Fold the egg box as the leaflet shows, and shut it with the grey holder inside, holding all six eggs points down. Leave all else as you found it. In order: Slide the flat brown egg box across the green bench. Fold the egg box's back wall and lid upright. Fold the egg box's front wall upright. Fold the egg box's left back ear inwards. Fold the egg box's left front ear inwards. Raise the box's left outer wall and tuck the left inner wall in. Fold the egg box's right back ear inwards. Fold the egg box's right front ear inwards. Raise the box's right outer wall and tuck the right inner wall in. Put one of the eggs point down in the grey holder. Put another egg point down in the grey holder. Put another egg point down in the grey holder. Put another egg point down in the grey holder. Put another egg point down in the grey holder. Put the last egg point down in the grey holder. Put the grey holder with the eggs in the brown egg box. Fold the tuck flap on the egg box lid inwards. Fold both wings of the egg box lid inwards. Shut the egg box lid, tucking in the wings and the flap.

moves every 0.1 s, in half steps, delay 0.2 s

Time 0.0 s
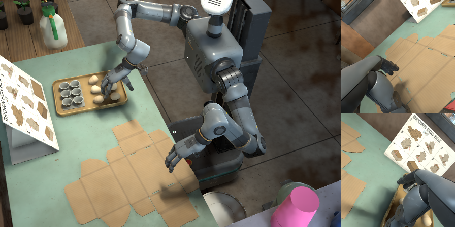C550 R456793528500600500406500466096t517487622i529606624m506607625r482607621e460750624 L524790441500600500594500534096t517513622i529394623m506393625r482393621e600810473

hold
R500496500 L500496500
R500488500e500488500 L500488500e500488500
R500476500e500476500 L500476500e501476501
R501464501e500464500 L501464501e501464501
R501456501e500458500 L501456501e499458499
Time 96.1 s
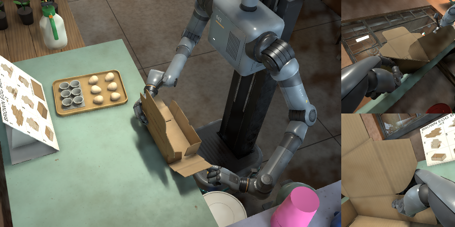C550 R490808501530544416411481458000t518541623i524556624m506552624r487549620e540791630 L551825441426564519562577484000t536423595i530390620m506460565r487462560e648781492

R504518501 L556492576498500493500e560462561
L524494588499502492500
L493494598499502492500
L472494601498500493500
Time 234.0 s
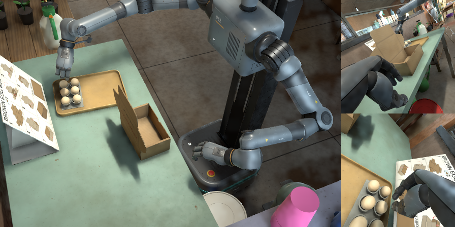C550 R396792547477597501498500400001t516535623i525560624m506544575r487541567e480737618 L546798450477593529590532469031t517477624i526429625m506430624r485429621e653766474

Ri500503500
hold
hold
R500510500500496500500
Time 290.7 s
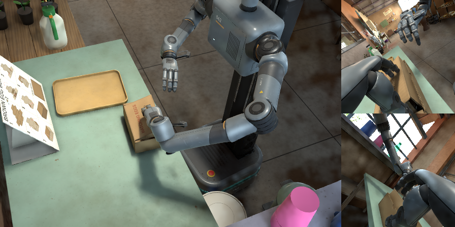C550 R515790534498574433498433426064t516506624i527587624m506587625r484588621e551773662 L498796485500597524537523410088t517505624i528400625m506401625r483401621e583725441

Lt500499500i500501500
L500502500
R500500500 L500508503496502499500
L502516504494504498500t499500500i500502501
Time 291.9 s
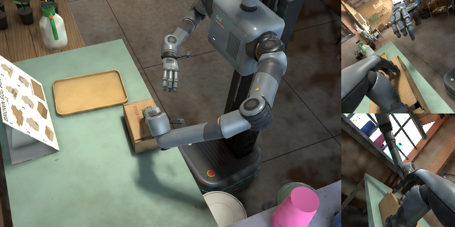C550 R515790534498574433498433426064t516506624i527587624m506587625r484588621e551773662 L498800486504599514533512406088t517506624i528402625m506401624r483401621e579724443

L501516499500500500500t500499500
L500508500494498498500i500499500
L500502503488498495500
L499504507483500493500m500500501
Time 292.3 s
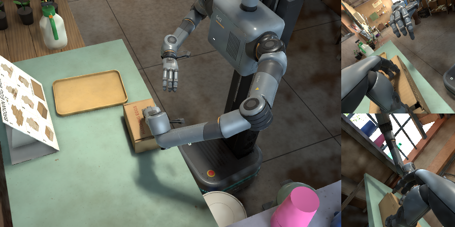C550 R515790534498574433498433426064t516506624i527587624m506587625r484588621e551773662 L498800486505599511534509406088t517505623i528401624m506400624r483401621e578722443

L499506507478500491500
L499504504484500494500t500501500
L501502501
hold
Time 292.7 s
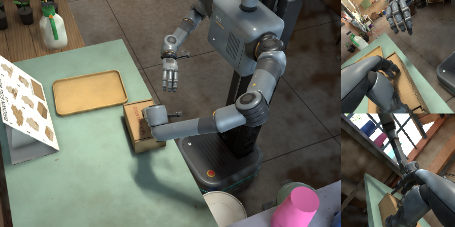C550 R514790534498574433498433426064t516506624i527587624m506587625r484588621e551773662 L498800487509600499534496406087t517505624i528401625m506401625r483401621e575719444

hold
R509478524 L505466491
R514460547 L510430482
R517462544500498500500 L526418470
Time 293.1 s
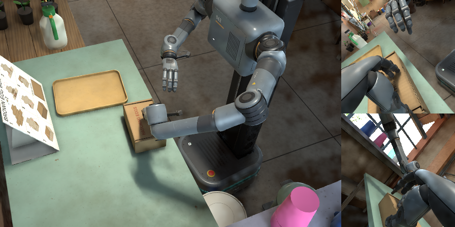C550 R515790534498574433498433426064t516506624i527587624m506587625r484588621e551773662 L498800487510599498534495406089t516506623i528401625m506400625r483401621e574718444

R513476528 L549430460
R505488510 L563442449m500500499
L572448443
L577450443500502500500
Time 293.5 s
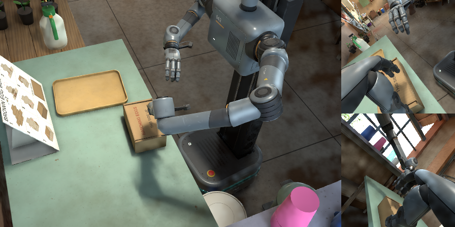C550 R517783543498574433499433426064t516506624i527587624m506587625r484588621e557766668 L506784480509600498535495406089t517506623i528401625m506400625r483401621e584710441

L573452447
L548470467
hold
R497502500
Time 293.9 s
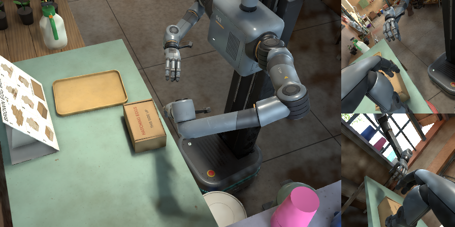C550 R517782542499574433499433426064t516506624i527587624m506587625r484588621e557766668 L521773469509600498534495406089t517506623i528401625m506400624r483401621e603704440

L497502500500500497500
L500500500
hold
hold
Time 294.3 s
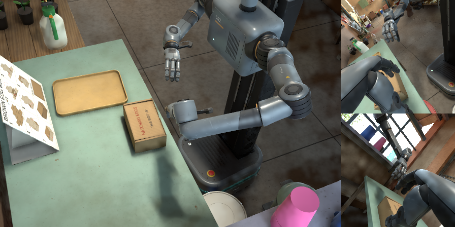C550 R517783542499574433499433426064t516506624i527587624m506587625r484588621e557766668 L522773468510599498534495406089t517506623i528401625m506400624r483401621e605703440

R501500501
R504500501
R504498501
hold
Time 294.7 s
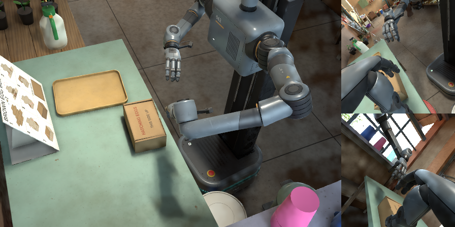C550 R517783543499574433499433426064t516506624i527587624m506587625r484588621e557766669 L522773468510599498534495406089t517506623i528401625m506400624r483401621e605703440

hold
hold
hold
hold
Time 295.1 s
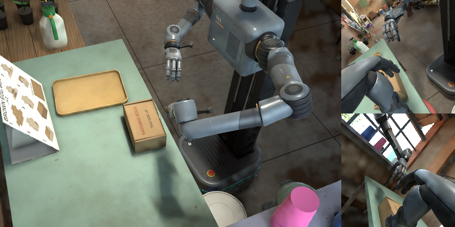C550 R518782543499574433499433426064t516506624i527587624m506587625r484588621e557765669 L522773468510599498534495406089t517506623i528401625m506400624r483401621e605703440

hold
hold
hold
hold
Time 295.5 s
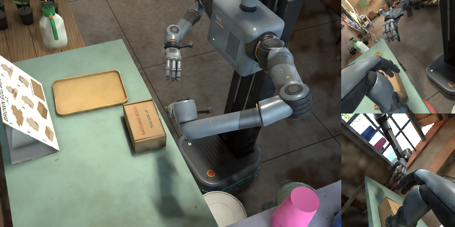C550 R518782543499574433499433426064t516506624i527587624m506587625r484588621e557765669 L522773468510599498534495406089t517506623i528401625m506400624r483401621e605703440

hold
hold
hold
hold
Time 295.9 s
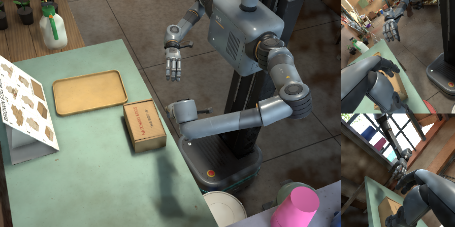C550 R518782543499574433499433426064t516506624i527587624m506587625r484588621e557765669 L522773468510599498534495406089t517506623i528401625m506400624r483401621e605703440

done
